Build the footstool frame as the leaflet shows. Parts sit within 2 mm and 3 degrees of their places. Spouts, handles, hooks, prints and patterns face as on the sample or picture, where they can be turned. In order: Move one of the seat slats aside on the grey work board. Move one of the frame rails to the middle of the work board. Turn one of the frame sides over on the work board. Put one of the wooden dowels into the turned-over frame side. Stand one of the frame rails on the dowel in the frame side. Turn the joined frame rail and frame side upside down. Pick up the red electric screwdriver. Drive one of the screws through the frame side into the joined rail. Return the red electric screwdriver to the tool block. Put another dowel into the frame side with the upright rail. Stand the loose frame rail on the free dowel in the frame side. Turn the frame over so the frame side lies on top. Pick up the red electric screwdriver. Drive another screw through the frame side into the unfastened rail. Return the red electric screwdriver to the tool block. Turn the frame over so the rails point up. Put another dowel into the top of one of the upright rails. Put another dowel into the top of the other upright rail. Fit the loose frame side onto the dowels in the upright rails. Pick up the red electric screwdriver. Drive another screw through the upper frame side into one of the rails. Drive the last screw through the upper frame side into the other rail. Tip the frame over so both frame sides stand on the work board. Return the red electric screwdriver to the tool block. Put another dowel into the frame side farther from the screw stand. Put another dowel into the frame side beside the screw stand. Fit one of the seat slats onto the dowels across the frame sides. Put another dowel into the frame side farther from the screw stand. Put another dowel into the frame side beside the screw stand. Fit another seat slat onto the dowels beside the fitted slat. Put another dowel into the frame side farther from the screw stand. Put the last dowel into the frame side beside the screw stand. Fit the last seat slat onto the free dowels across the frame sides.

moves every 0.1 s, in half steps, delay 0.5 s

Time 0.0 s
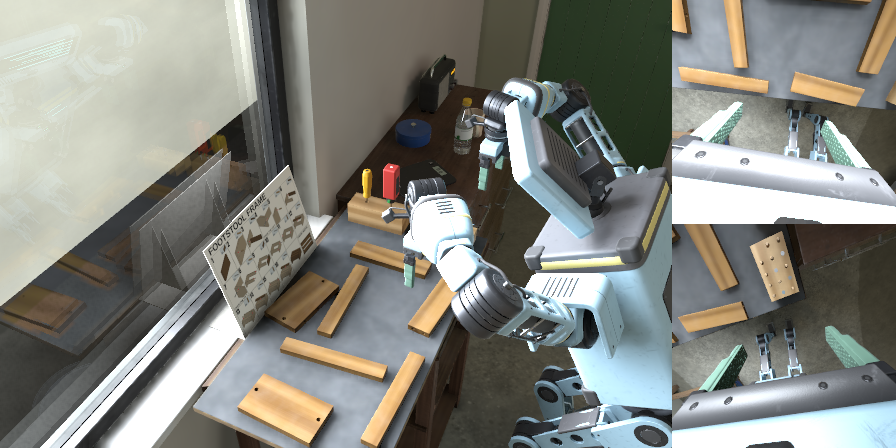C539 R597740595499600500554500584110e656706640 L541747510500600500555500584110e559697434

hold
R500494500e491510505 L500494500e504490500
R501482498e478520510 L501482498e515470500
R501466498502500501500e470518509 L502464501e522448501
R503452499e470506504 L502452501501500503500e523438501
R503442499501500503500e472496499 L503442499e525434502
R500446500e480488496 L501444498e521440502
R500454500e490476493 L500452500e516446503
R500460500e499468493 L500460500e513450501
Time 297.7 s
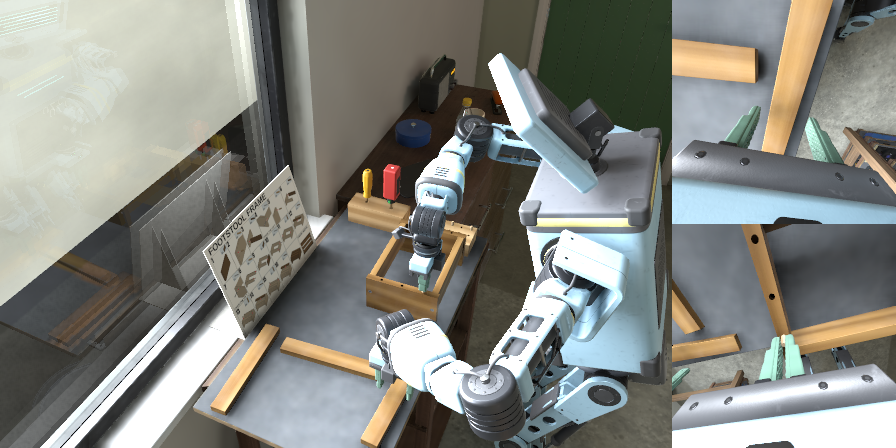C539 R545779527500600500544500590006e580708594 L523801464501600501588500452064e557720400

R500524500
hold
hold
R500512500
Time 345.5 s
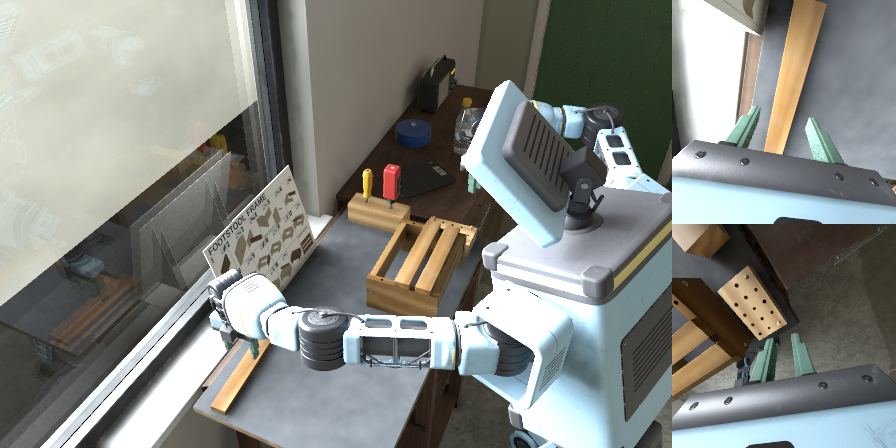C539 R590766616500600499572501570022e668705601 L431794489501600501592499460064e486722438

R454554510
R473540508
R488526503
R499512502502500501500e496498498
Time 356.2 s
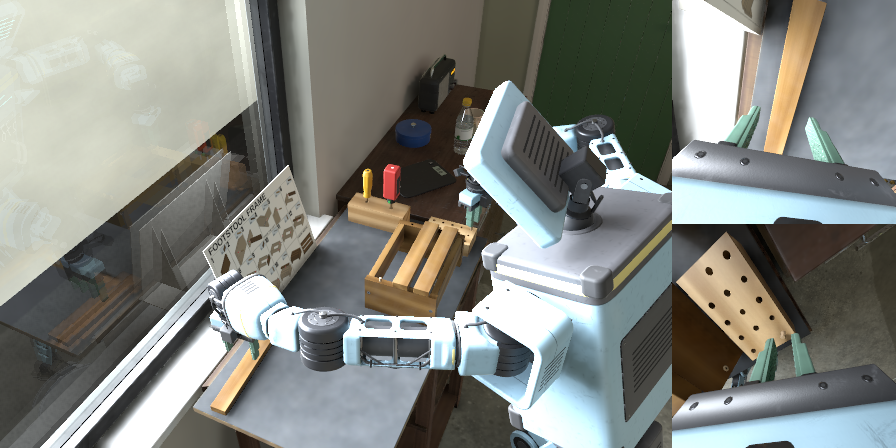C539 R592791610500600500572500570022e666714602 L431794489501600501592499460064e486722438

R500510500
R497520501498502499500
R497524501
R498520499
R500516500
R500510500
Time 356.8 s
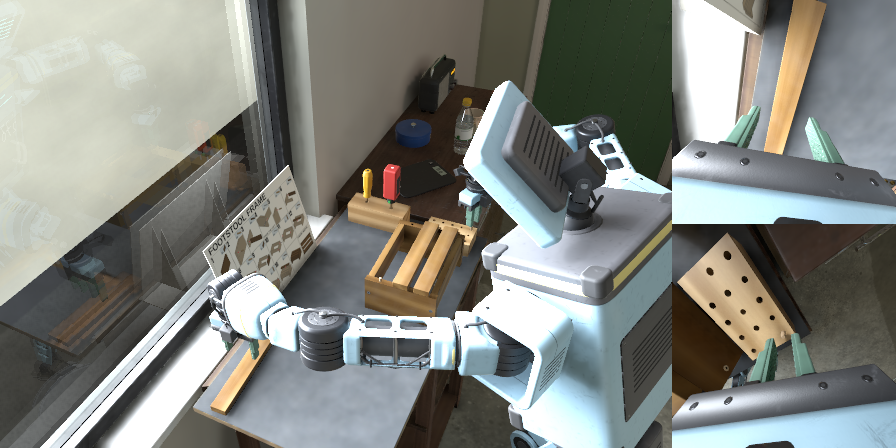C539 R592791610500600500572500570022e666714602 L431794489501600501592499460064e486722438

R503506499
hold
hold
R500500500500500500478
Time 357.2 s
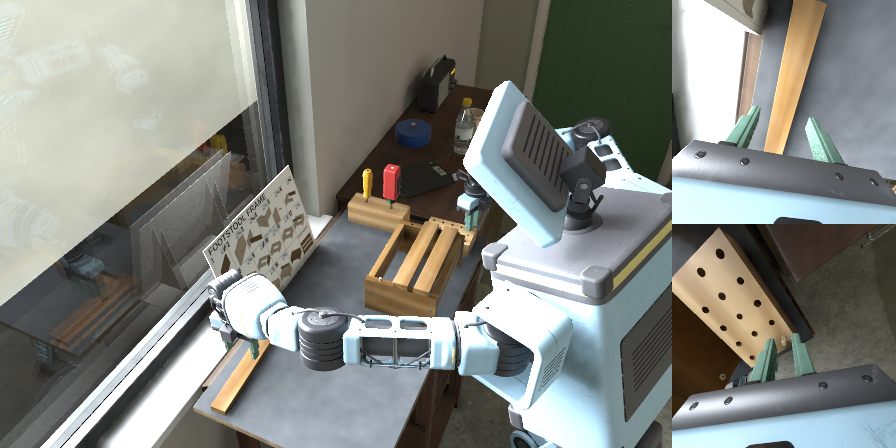C539 R592796610500600499572500569022e665716602 L430794489501600501592499460064e486722438

hold
hold
hold
hold
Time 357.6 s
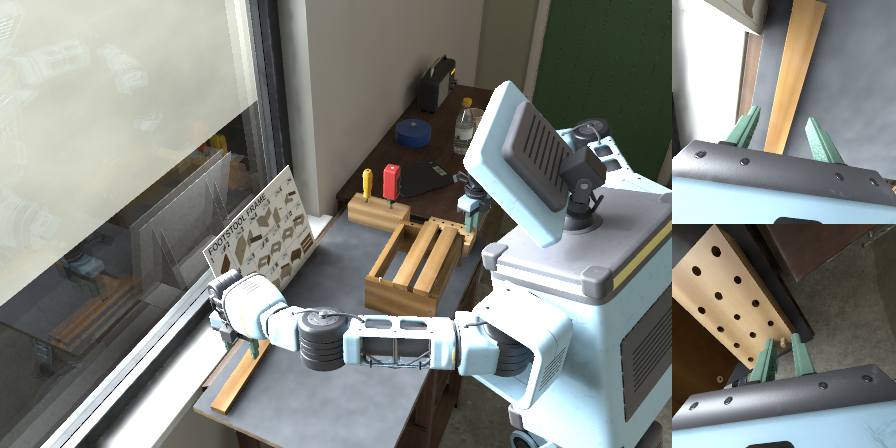C539 R592797610500600499572500569022e665717602 L431794489501600501592499460064e486722438

hold
R500490500
R498476499
R498454499
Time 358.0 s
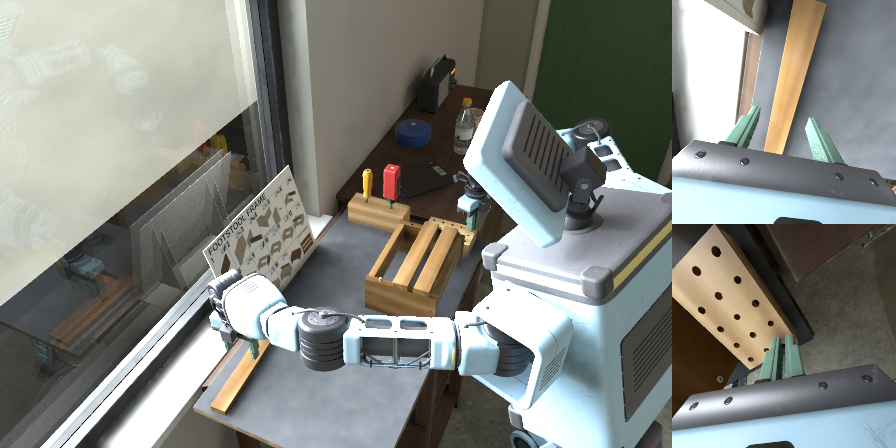C539 R592797610500600499572500569006e665717602 L431794489501600501592499460064e486722438

R494436499
R472424494e484464497
R447424488e455462498
R422436484e432468496
R410452481500500500500e415476494
R401458481
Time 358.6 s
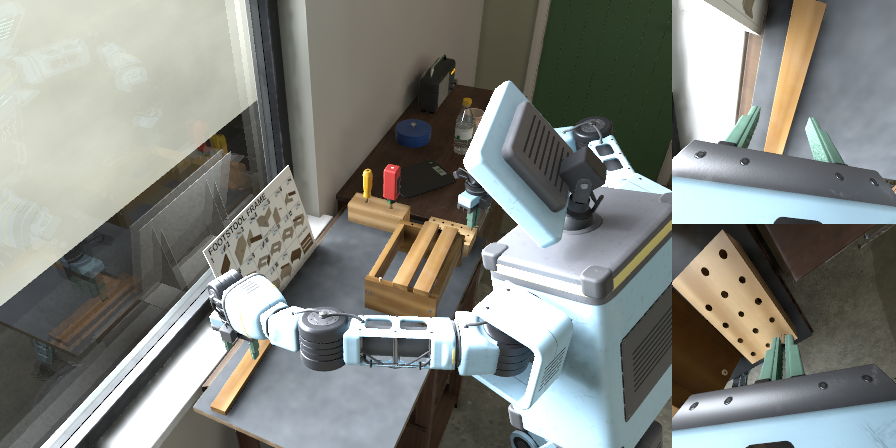C539 R592792610500600499572500569006e666715602 L431794489501600501592499460064e486722438

R399466478502498501500
R397478477
R400490478
R417510481501500503500
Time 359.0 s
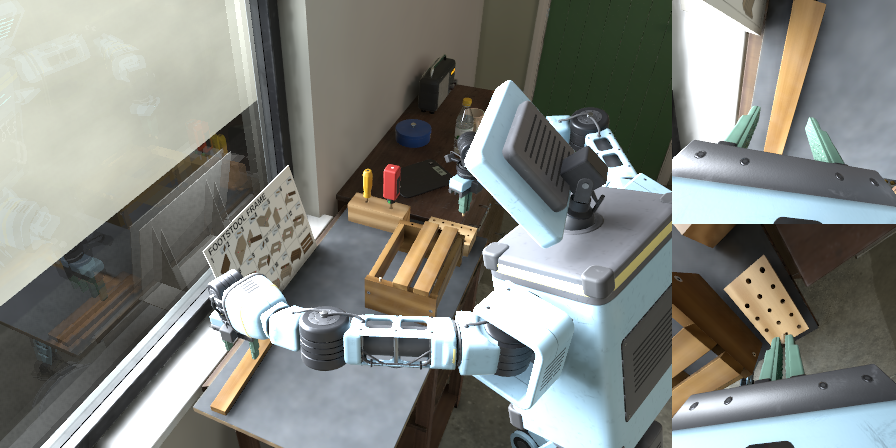C539 R582777608500600499572500569006e657708601 L431794489501600501592499460064e486722438

R438526486
R467532495e469512486
R489526500502500501500
R498514499
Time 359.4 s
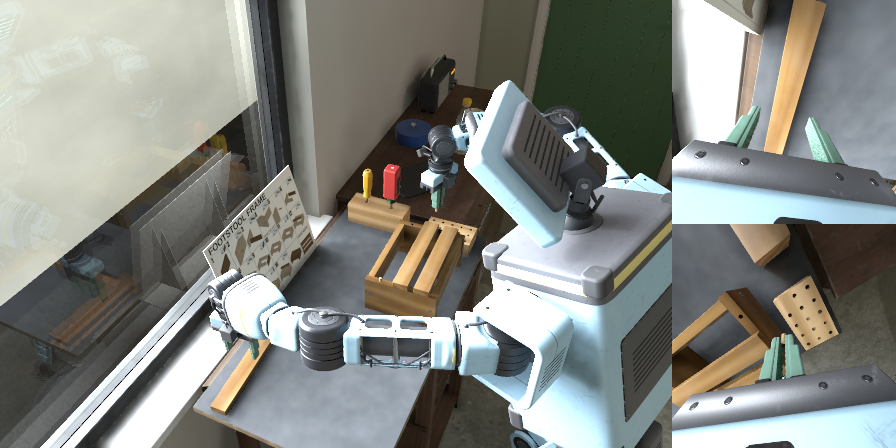C539 R560769603500600500572500570006e636705598 L431794489501600501592499460064e486722438

hold
R500500500
hold
hold
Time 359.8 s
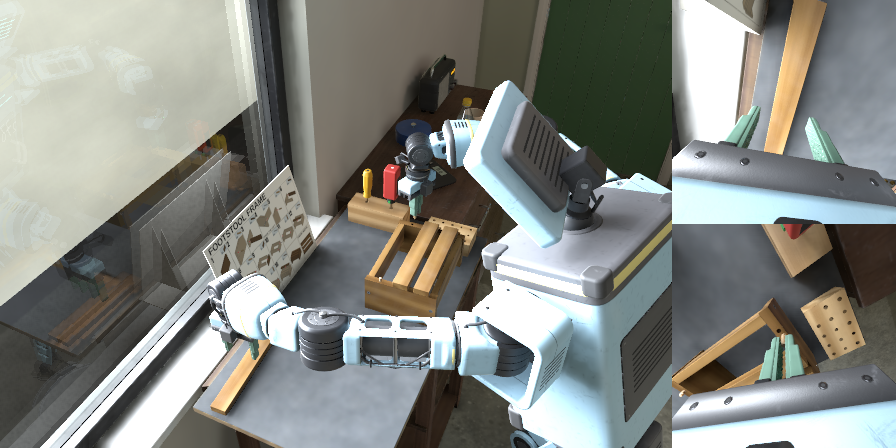C539 R546773600499600500572500570006e623709593 L430794489501600501592499460064e486722438

hold
hold
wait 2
R495504496
R492508492
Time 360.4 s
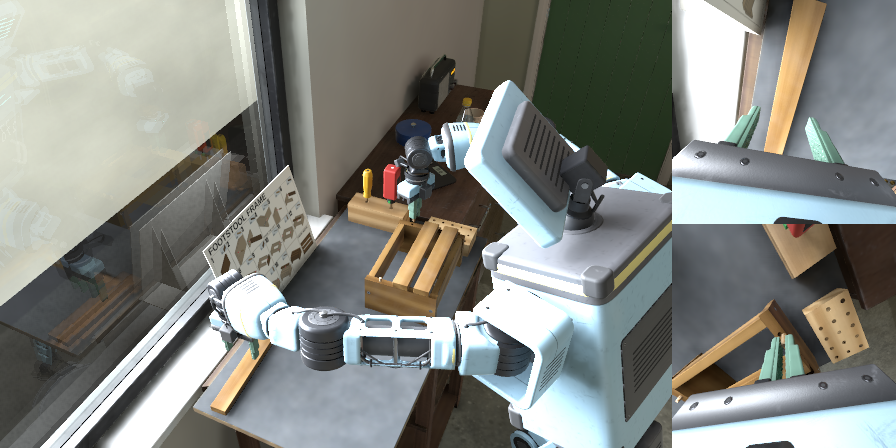C539 R546775600499600501572500570006e623709593 L431794489501600501592499460064e486722438

R492512492
R497512497
R500516500
R502518501
R500518500
R500520500
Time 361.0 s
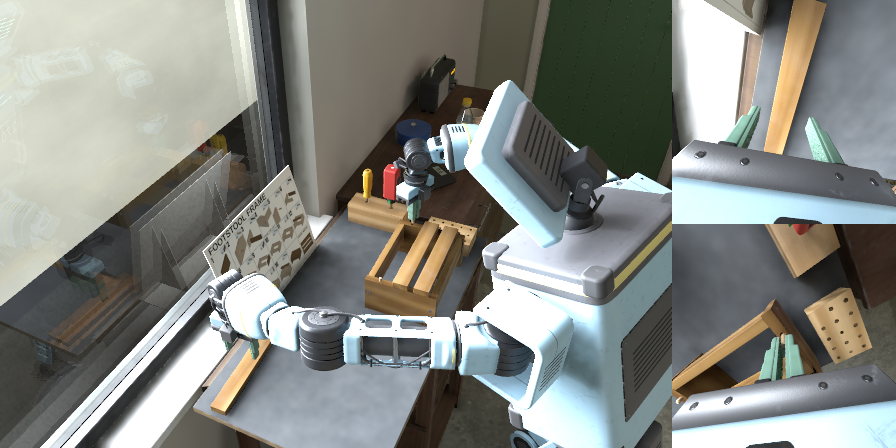C539 R545776599499600501572500569006e622710592 L431794489501600501592499460064e486722438

R500524500
R500528500
R500530500
R501530498
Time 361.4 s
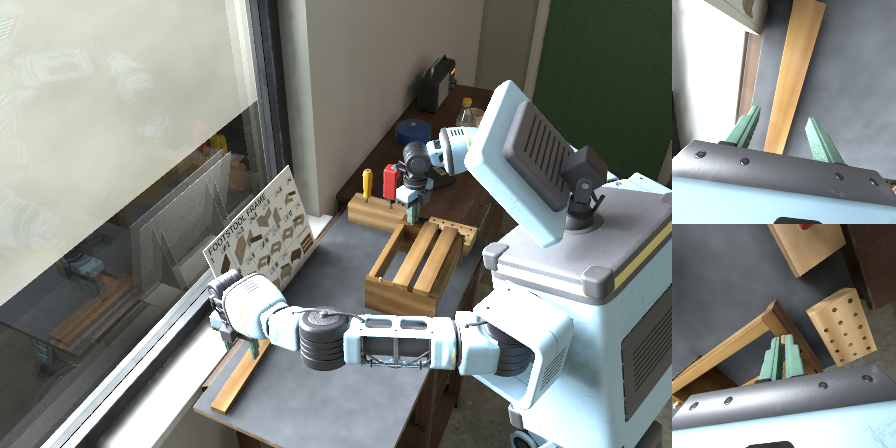C539 R545779598499600500572501569006e621711592 L431794489501600501592499460064e486722438

R501528498
hold
hold
R500526500
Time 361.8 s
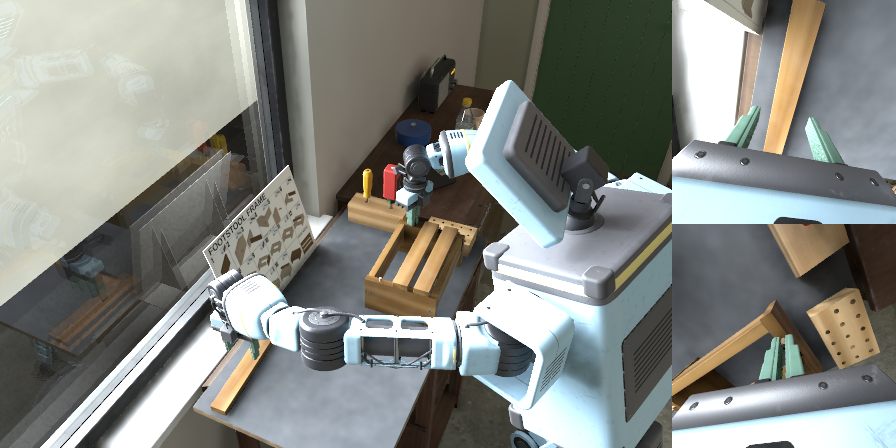C539 R545781598499600501572500569006e621713592 L431794489501600501592499460064e486722438

R500528500
R500530500
hold
R501532498
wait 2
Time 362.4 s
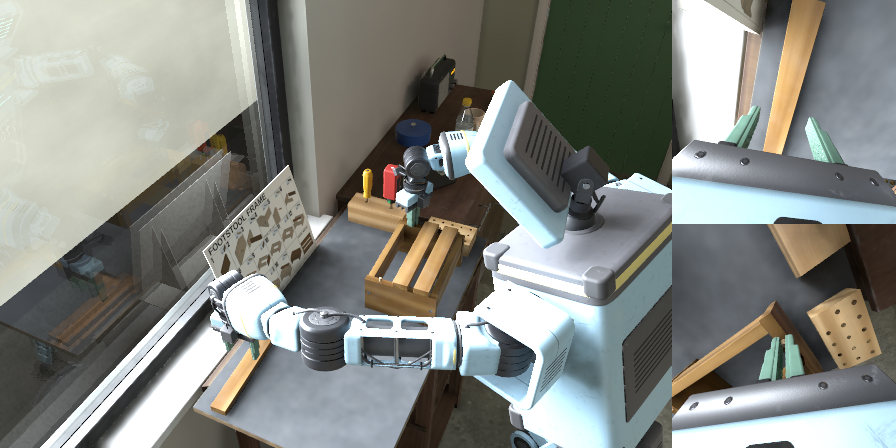C539 R545782598499600501572500569006e621713592 L431794489501600501592499460064e486722438

R500516500
R500504500498500499516
R500500500
R502500501
hold
R503498499
R500490500 L502508501
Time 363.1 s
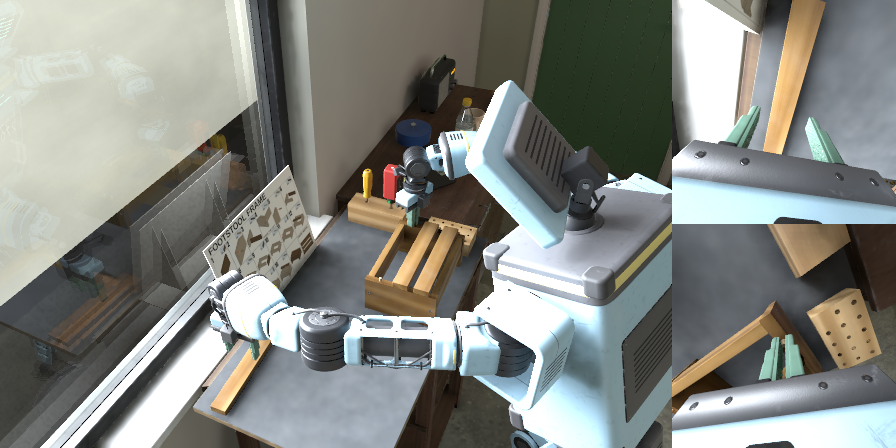C539 R545782598499600501572500569006e621713592 L431794489502600501592499460064e486722438

R500478500e501482498 L506516502
R510464502 L506526502
R524452504 L503534499
R551450509 L503530499
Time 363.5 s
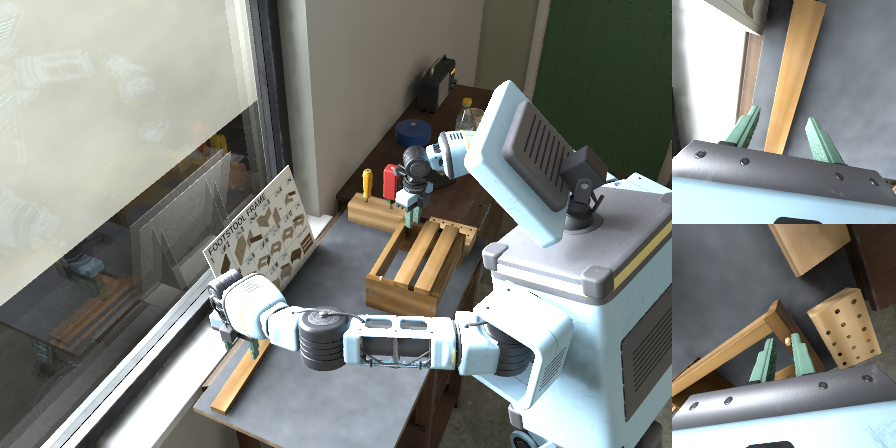C539 R545782598499600501572500569022e621713592 L431793489501600501592499460064e486722438

R575448513 L502520501
R592452514e594468526 L500510500
R600456515e598470521
R600458515
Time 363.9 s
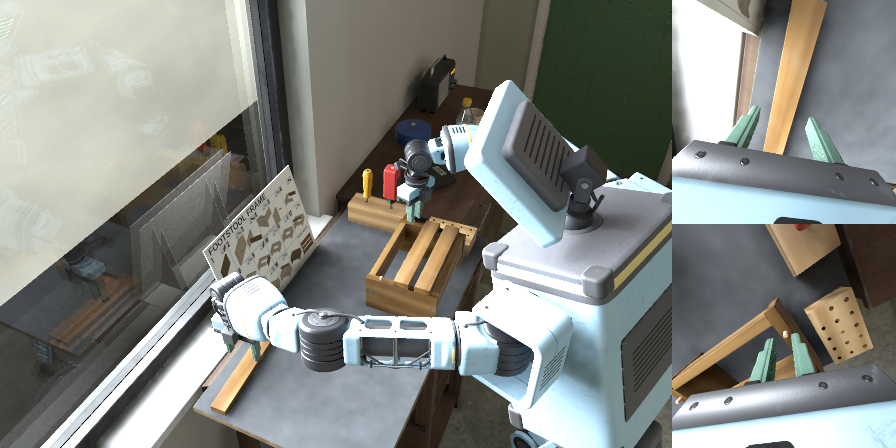C539 R546775599499600501572500569022e622710593 L431797489501600501592499460064e486723438

R600460515
R600460515
R602460516
R602462516e595496491
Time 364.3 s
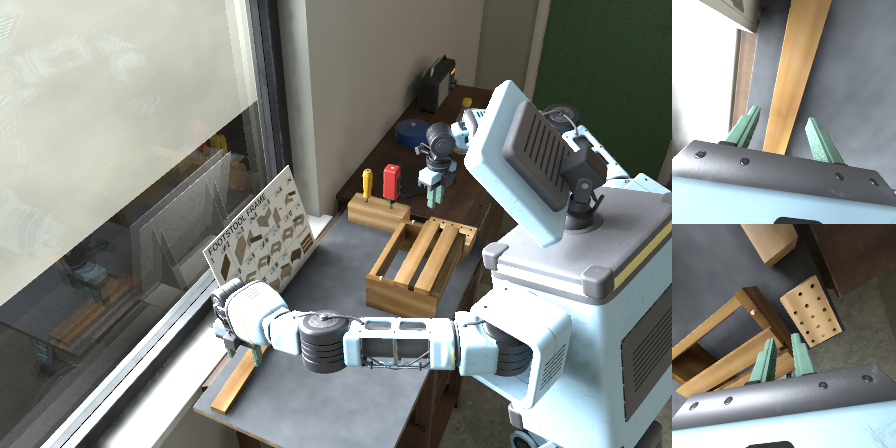C539 R563764601498600501572500569022e638703598 L431801489501600501592499460064e486725439

R600464515e593498486
R598464516499500497500
R589470515
R573472512
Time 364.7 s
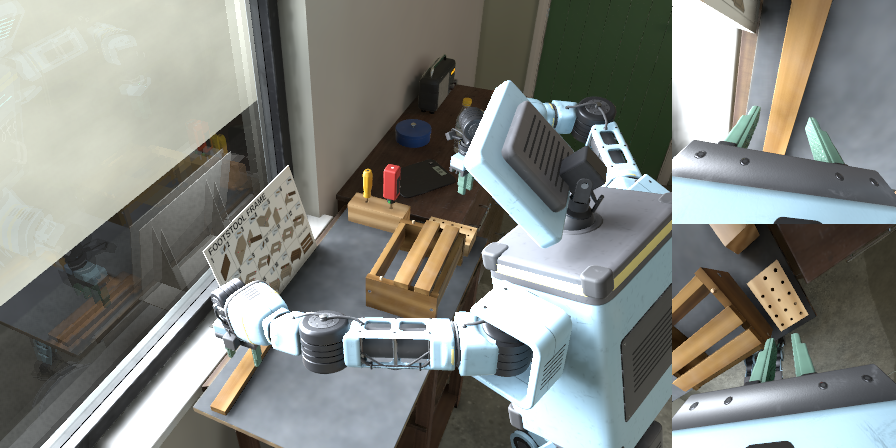C539 R585755605498600501572500569022e660700600 L431801489501600501592499460064e486725439

R560480509498500499500
R551482507
R547484507
R528490506
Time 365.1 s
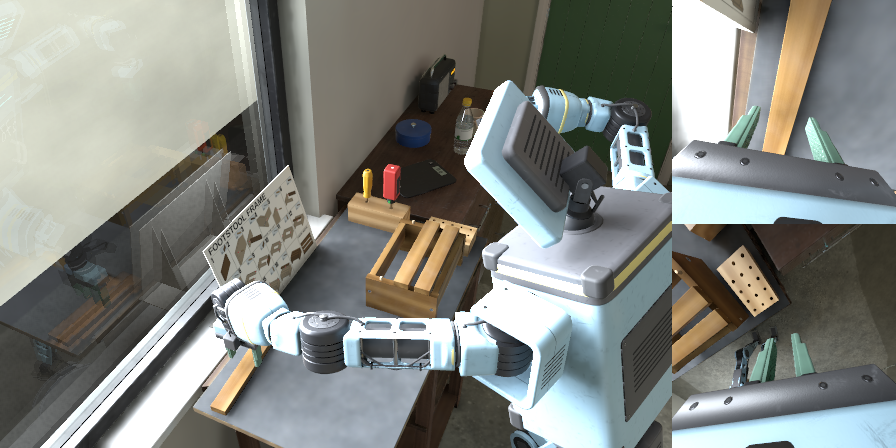C539 R606747608499600501572500569022e681701597 L431801489501600501592499460064e486726439

hold
L500502500
hold
hold
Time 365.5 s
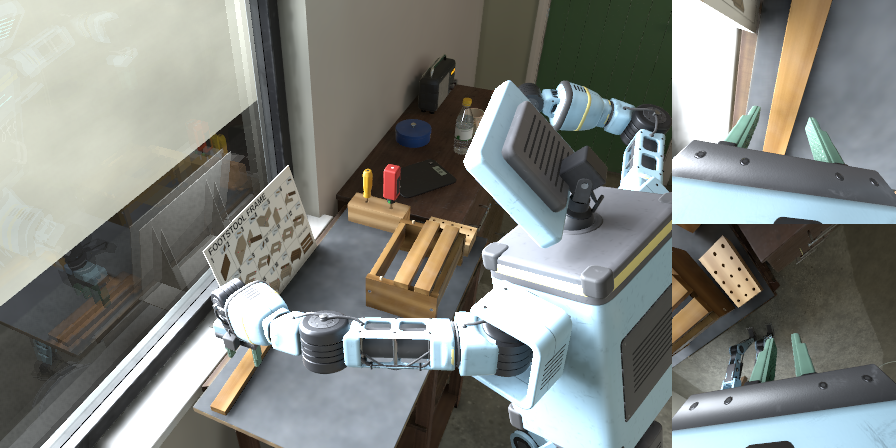C539 R619743610499600500572501569022e693703594 L431801489501600501592499460064e486726439

hold
hold
R500500500 L503502499
hold
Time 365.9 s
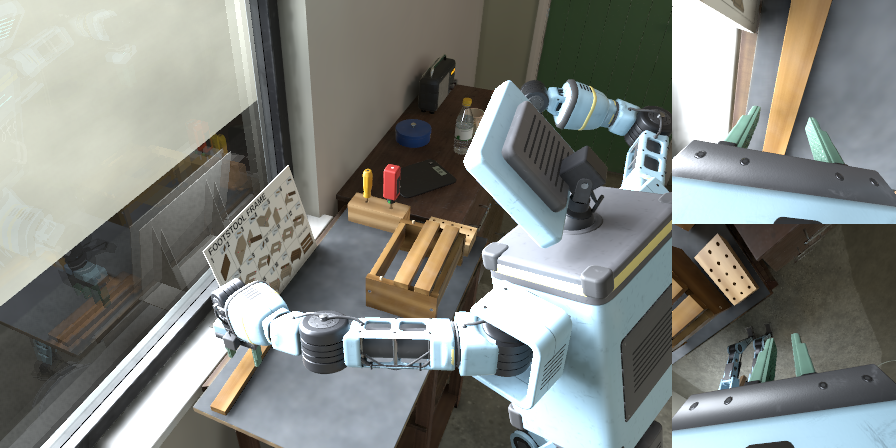C539 R622742611499600500572501569022e695704593 L431801489501600501592499460064e486726439

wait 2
L502512505499500502500
L504526511
L503536508499500502500
L501536503
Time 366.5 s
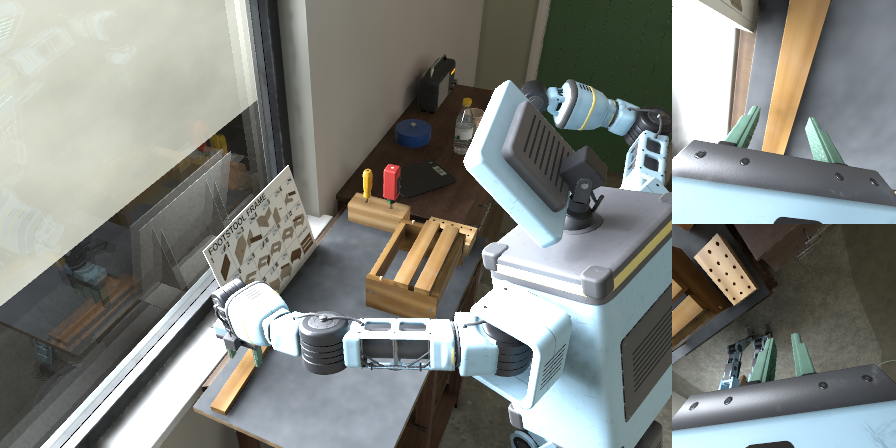C539 R622742611499600500572501569022e695704593 L432801489501600501592499460064e486726439

L500530500
L500522500
L500512500
hold
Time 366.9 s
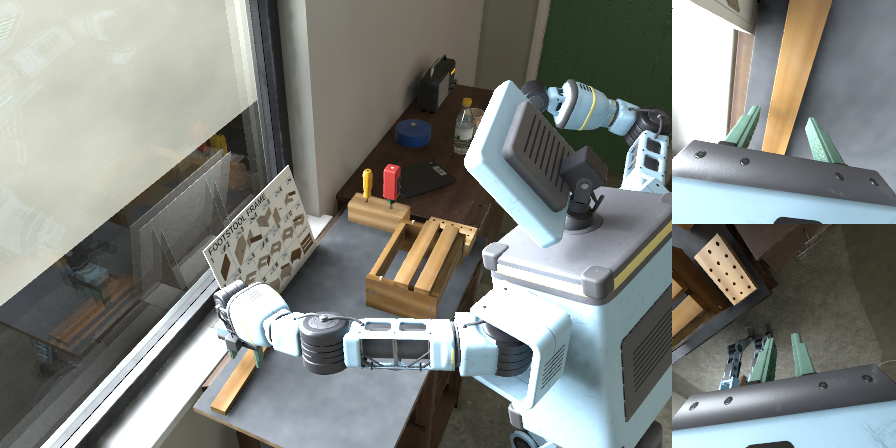C539 R622742611499600500572501569022e695704593 L432804490501600501592500460064e486727440

hold
L500500500500500500460
L500500500500500500460
L500500500500500500460
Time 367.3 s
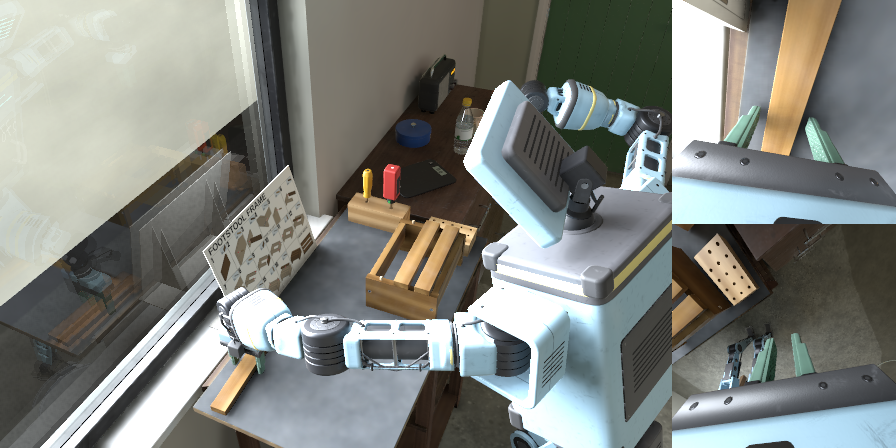C539 R622742611499600500572501569022e695704593 L432810490500600500592500460064e487730442

L500500500500500500460
L500500500500500500490
L500500500500500500490
L500500500500500500490
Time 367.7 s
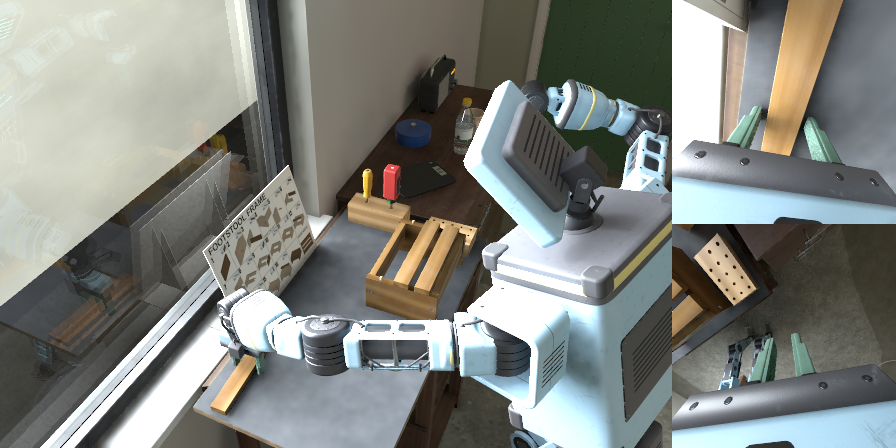C539 R622742611499600500572501569022e695704593 L432811490500600501592500461053e487731442

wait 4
L500490500
L502478501
L508460508
L520448515e496464485
L543448532e496460485
L564456548e498466490
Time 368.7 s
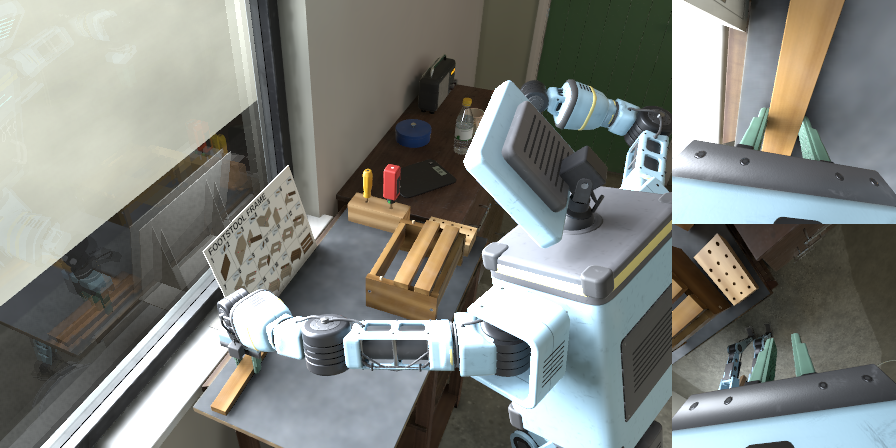C539 R622742611499600500572501569022e695704593 L432811490500600501592500461041e487731442

L577464558e498474499
L579466563e500476511
L583470565e500480520
L585470565500502500500e503480523
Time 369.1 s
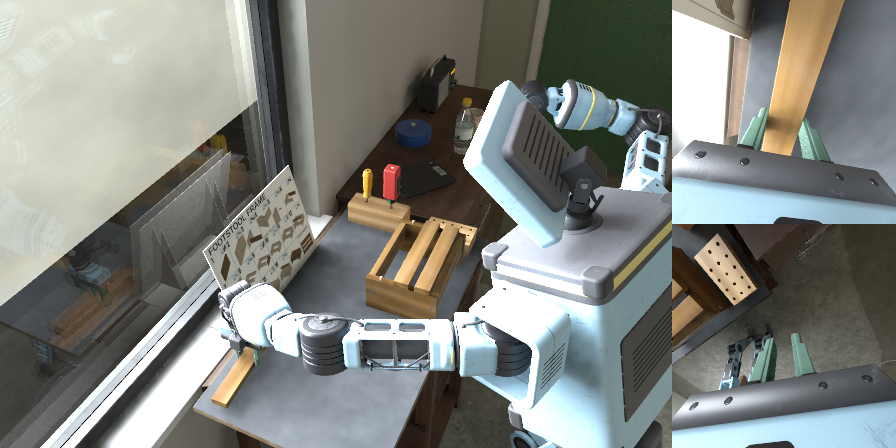C539 R622742611499600500572501569022e695704593 L434803492500600501592500461041e486726439

L587472566e505482533
L584472567e507484540
L584474567e509486545
L585476565e511486550
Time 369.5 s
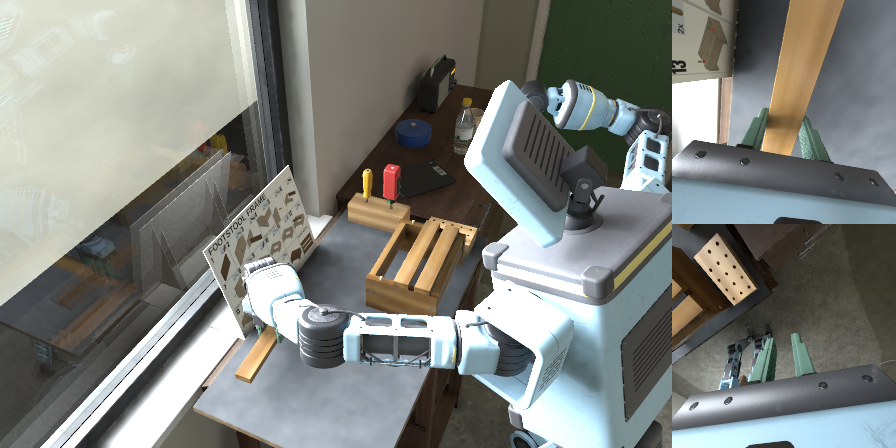C539 R622742611499600500572501569022e695704593 L450795504500600501592500461041e486720439

L584474567e515484555
L585478565e518486558
L585478565e522488560
L585478565500502500500e525490563
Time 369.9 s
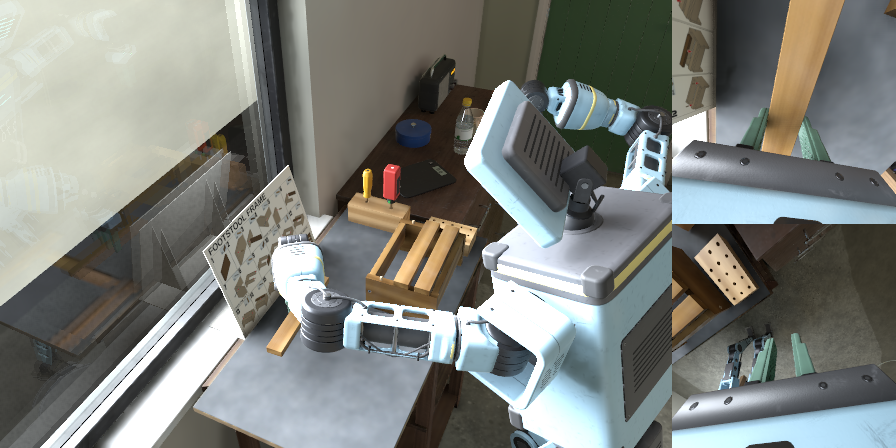C539 R622742611499600500572501569022e695704593 L468789518500600501592500460041e487716445

L584478567e530488566
L585480565e535490570
L584478567e540490568
L587482566e546494570
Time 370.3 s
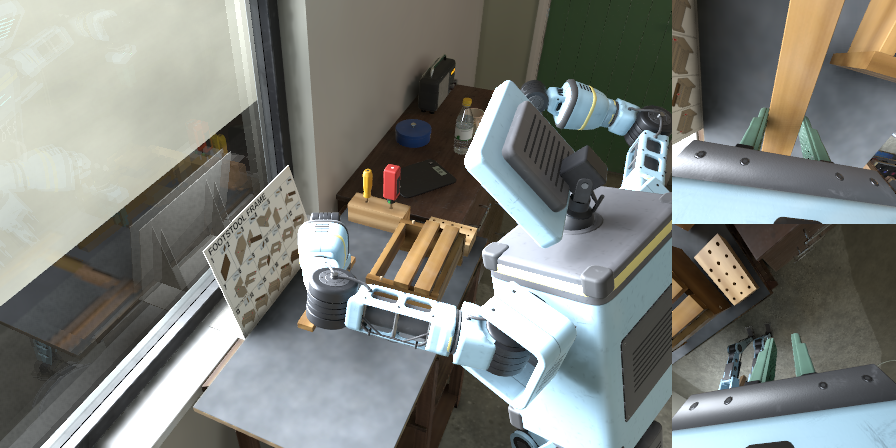C539 R622742611499600500572501569022e695704593 L487784533500600500592500460041e490712457

L587486566e550496570
L583490565502502501500e555500570
L577496560e554504561
L562500549
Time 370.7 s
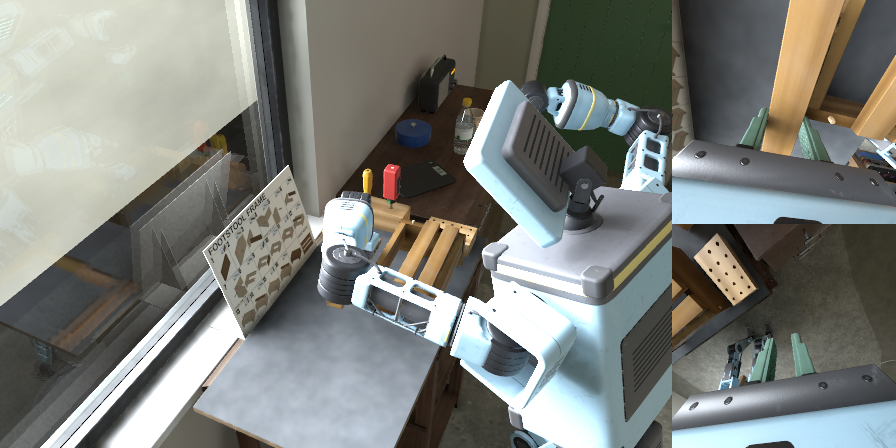C539 R622742611499600500572501569022e695704593 L505779547500600500591500459041e496710472

L540514528
L518516514
L505510504
hold
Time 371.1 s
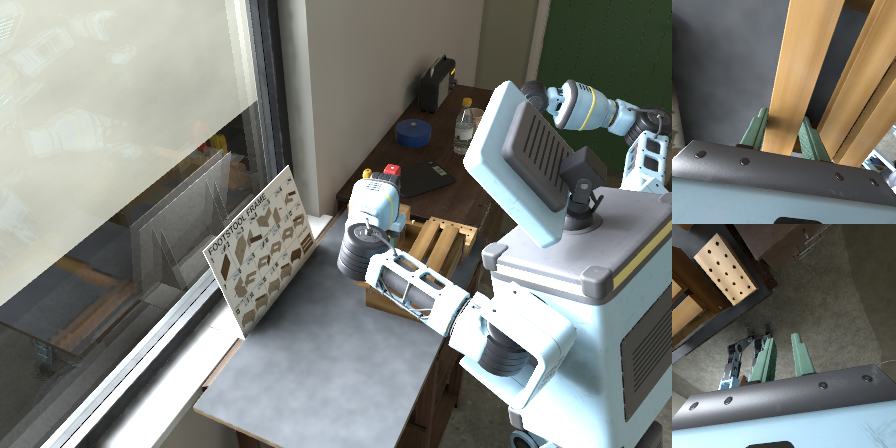C539 R622742611500600500572501569022e695704593 L524776561500600500591500459041e507710487

L500500500
hold
hold
hold
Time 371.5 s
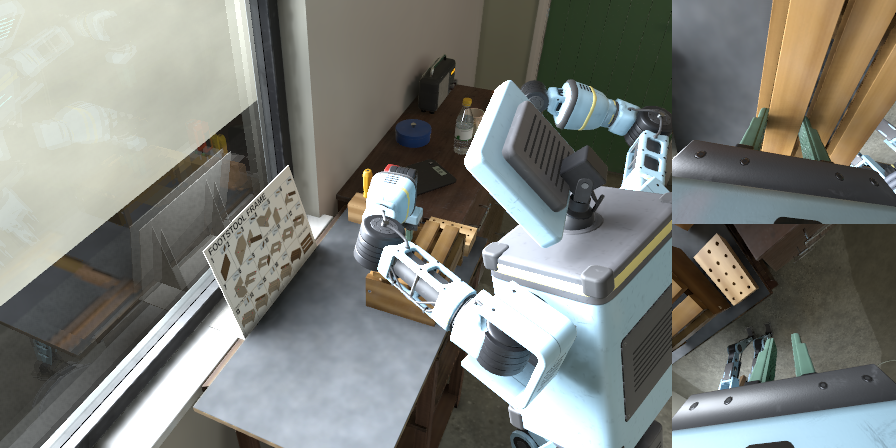C539 R622742611499600500572501569022e695704593 L533778569500600501591500458041e514712494

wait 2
L501498503
L501496507498500499500
L503496508
L503496508
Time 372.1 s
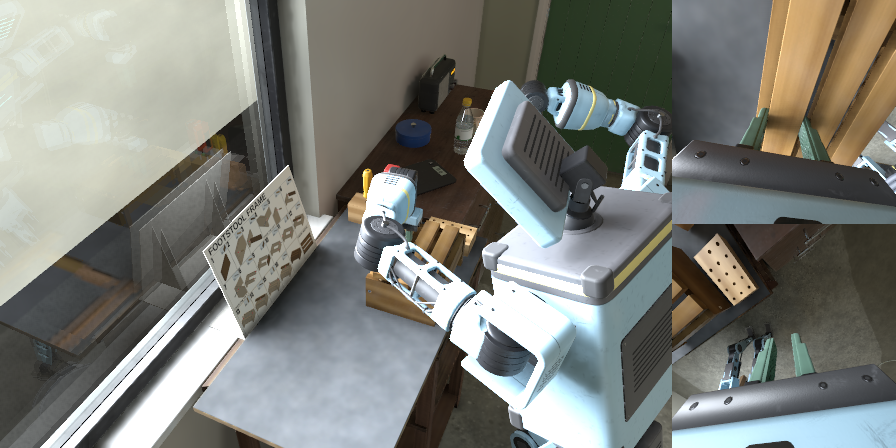C539 R622742611499600500572501569022e695704593 L533779569500600501591500458041e514712494

hold
L499498502
hold
hold
hold
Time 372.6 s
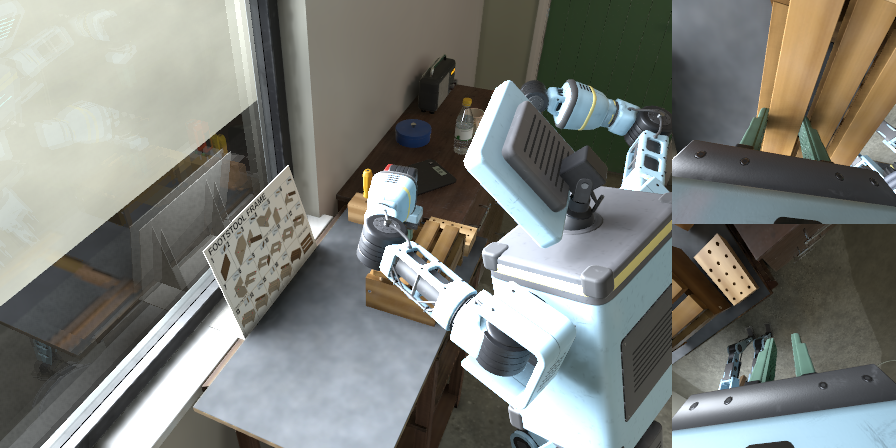C539 R622742611499600500572501569022e695704593 L533778570501600500591499458041e516712496

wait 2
L500504500500502500500
L502508501501502498500
L502512501
L500512500
L500514500
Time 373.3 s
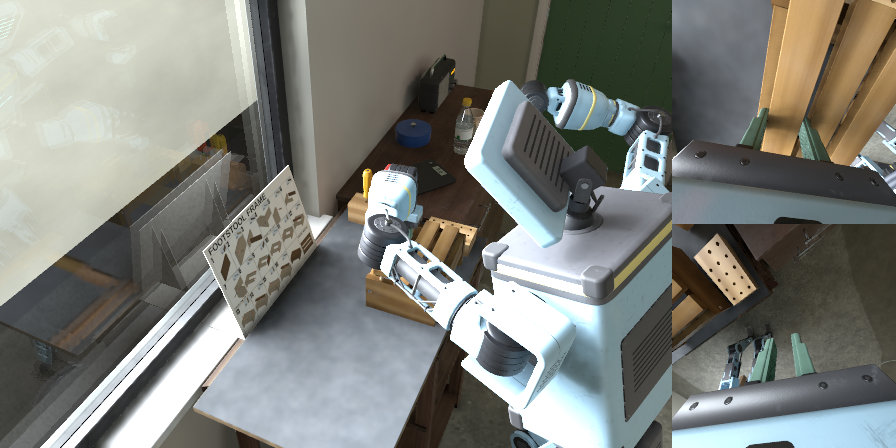C539 R622742611499600500572501569022e695704593 L533778571501600500591499458041e516712496

L500514500
L500516500
L500522500
L500524500
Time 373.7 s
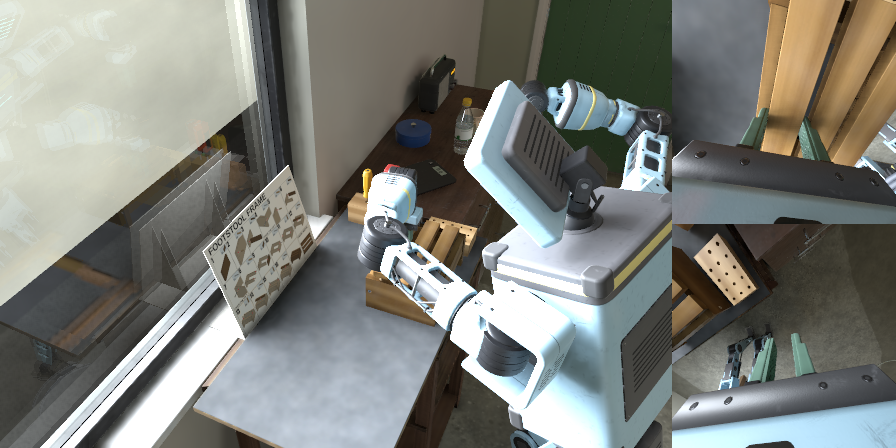C539 R622742611499600500572501569022e695704593 L534780571502600500591499458041e516713496

L500528500
L500532500
L500538500
hold
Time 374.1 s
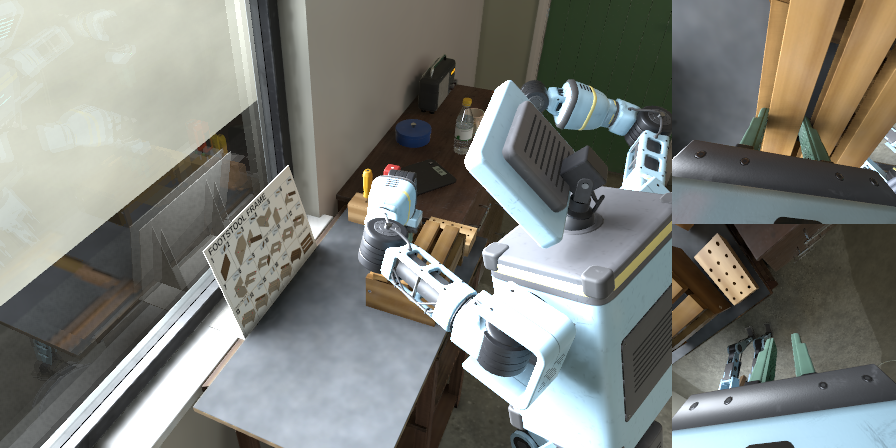C539 R622742611499600500572501569022e695704593 L533782571501600500591499458041e516715496

hold
hold
hold
L500540500
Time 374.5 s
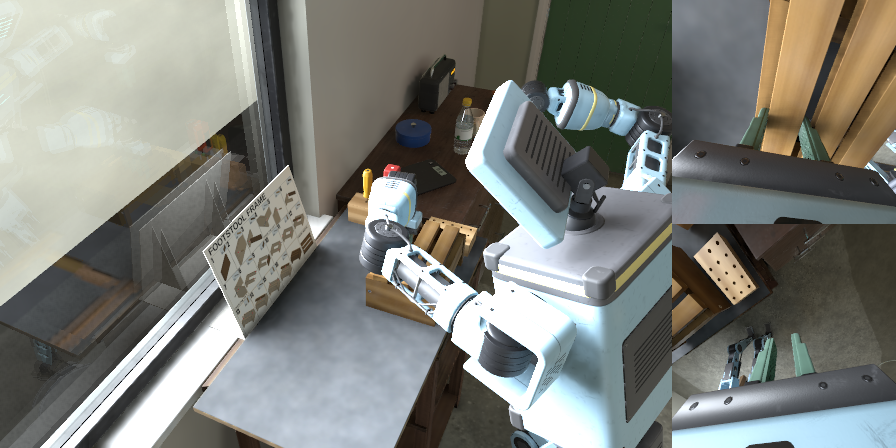C539 R622742610499600500572501569022e695704593 L533783571501600500591499458041e517716497

L500542500
L500544500
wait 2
L500530500e501506503
L500516500
L500506500
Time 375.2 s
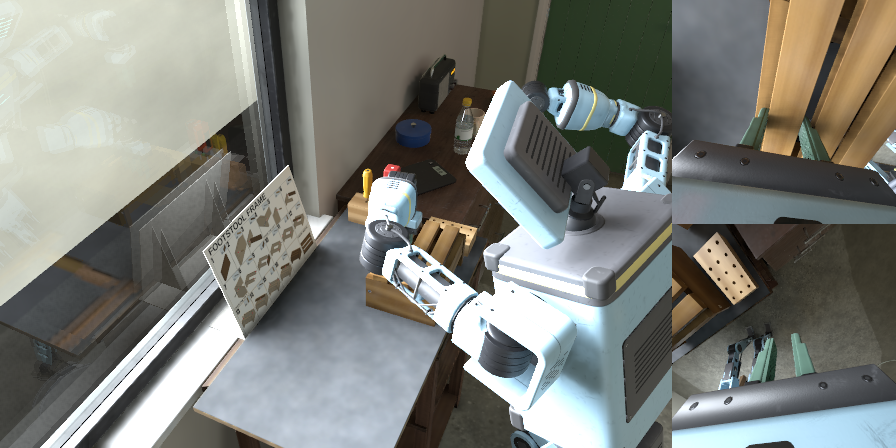C539 R622742610499600500572501569022e695704593 L533783571501600501591499458041e517716497

L502500501498500499510
L502498501498500499506
hold
hold
hold
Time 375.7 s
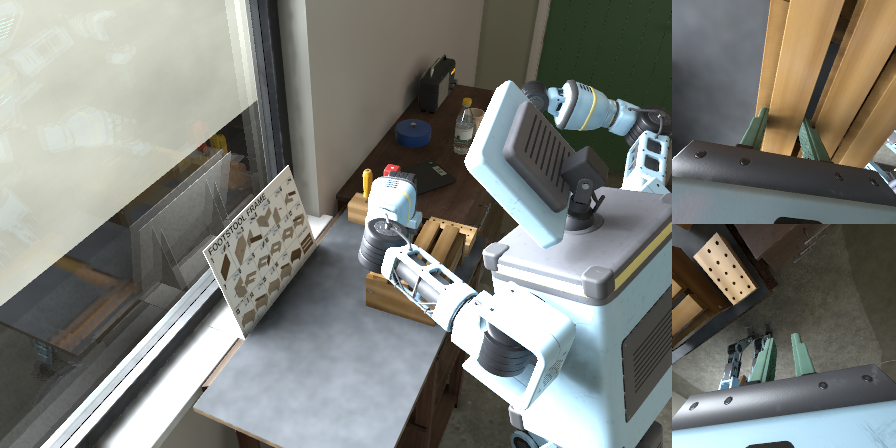C539 R622742611499600500572501569022e695704593 L534783571501600501591499458041e516715496

L498492499
L499480497
L495462487
L488450473
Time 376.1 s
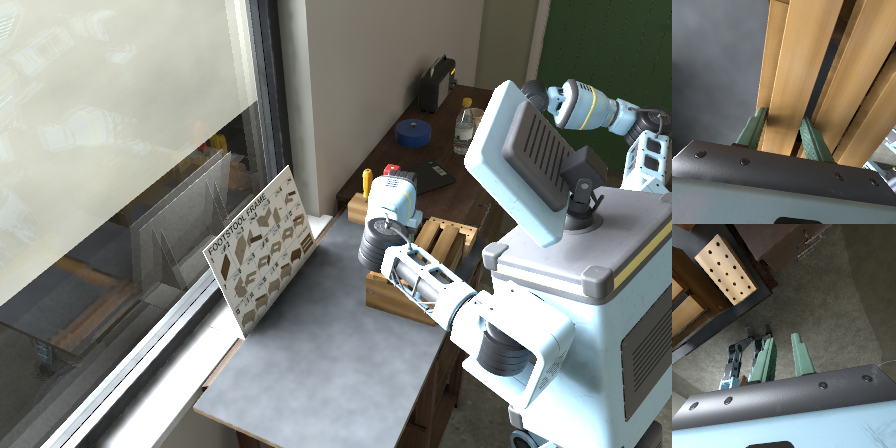C539 R622742611499600500572501569022e695704593 L534782571502600500591499458047e517715496

L473442451e457454453
L465442430500500500540
L461444420500500500540
L460446417498500499540
L458448416
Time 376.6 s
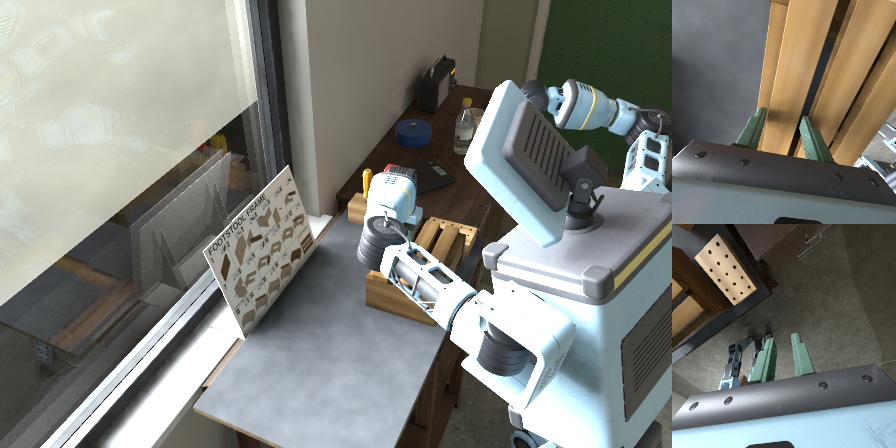C539 R622742611499600500572501569022e695704593 L533778570502600500591499458047e515712495

L459452419e461468420
L467460431e471472431
L476470446e478486445
L479476458
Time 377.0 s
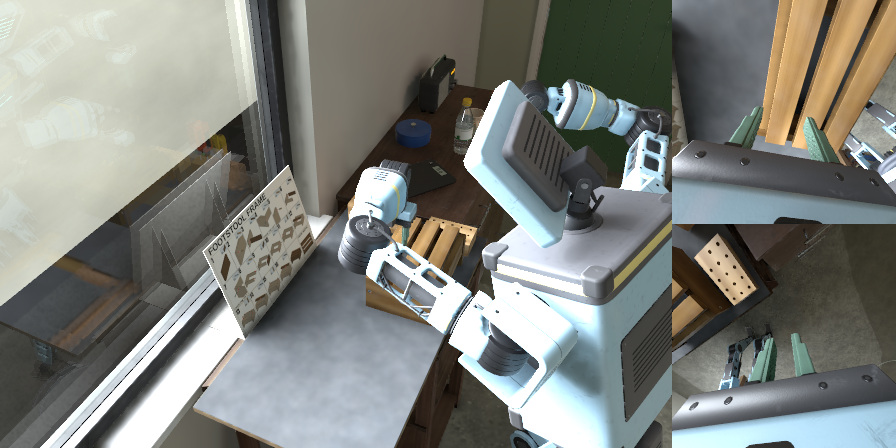C539 R622742611499600500572501569022e695704593 L527765556501600501591499458064e505703482

L484480467
L491490481
L497498492
hold
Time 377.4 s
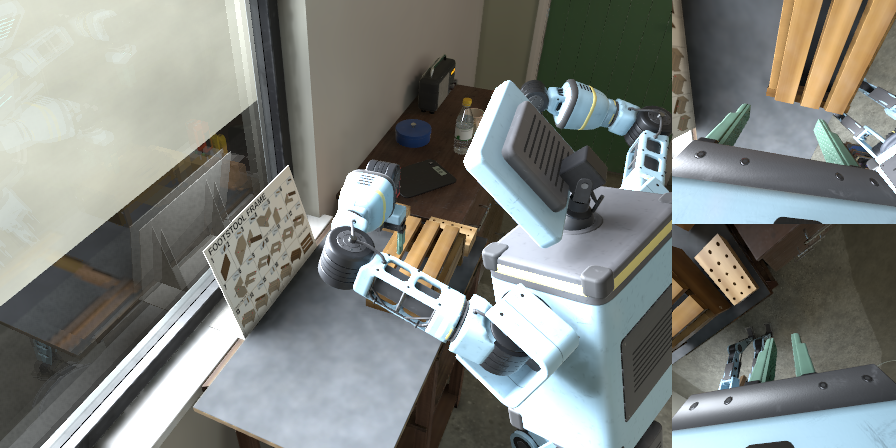C539 R622742611499600500572501569022e695704593 L518755540501600500591499458090e496697466

hold
hold
hold
L499502502
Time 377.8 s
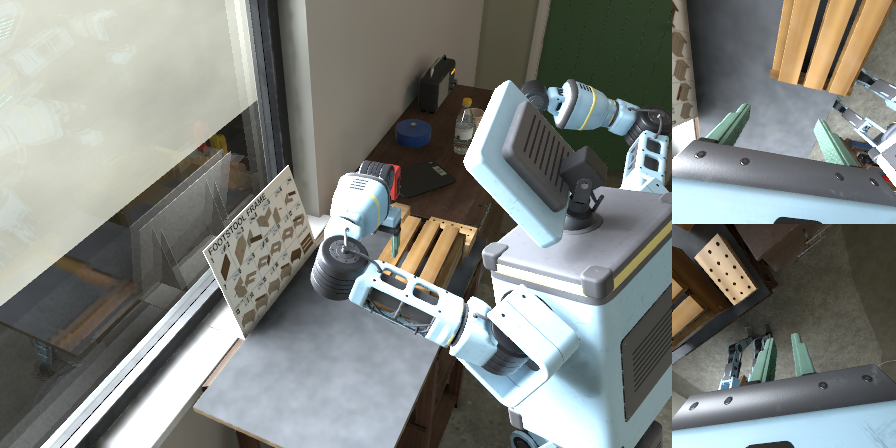C539 R622742611499600500572501569022e695704593 L515750532501600500590499457090e493696458

hold
hold
hold
hold
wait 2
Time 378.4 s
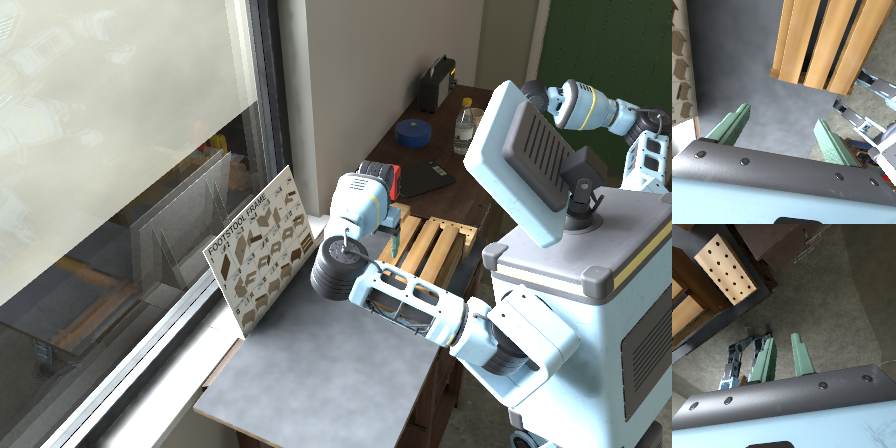C539 R622742611499600500572501569022e695704593 L515750532501600500591499457090e493696458

hold
hold
L498500499
hold
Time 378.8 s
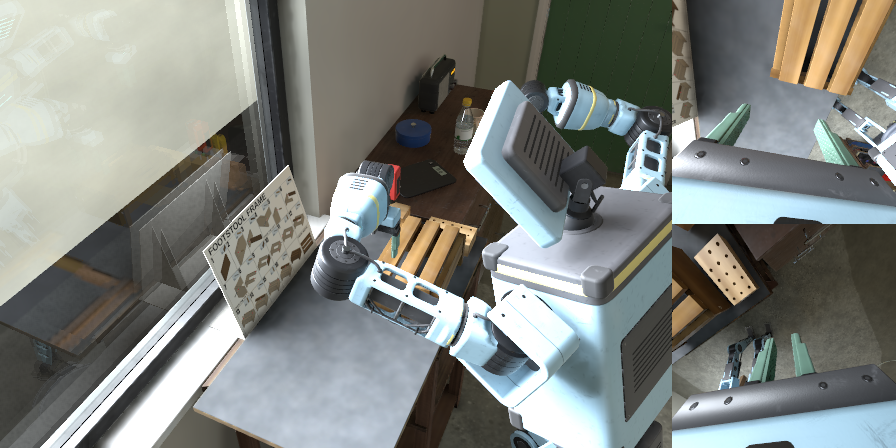C539 R622742611499600500572501569022e695704593 L515750532501600500591499458090e493696458

hold
hold
hold
hold
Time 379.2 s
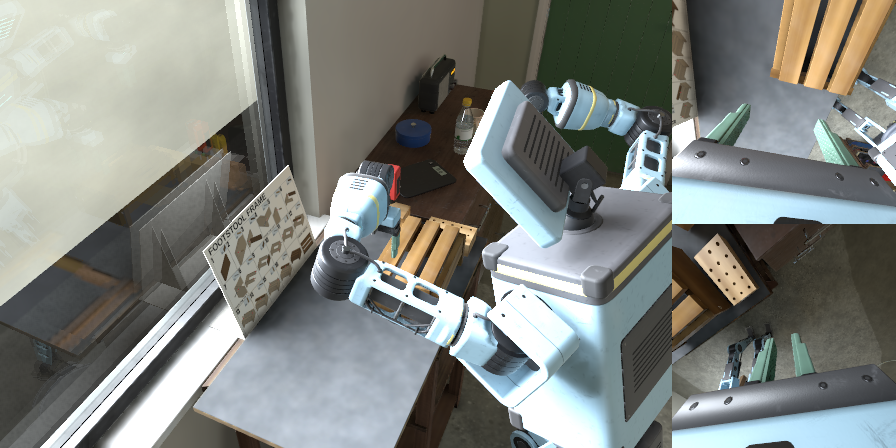C539 R622742611499600500572501569022e695704593 L515750532501600500591499458090e493696458

done
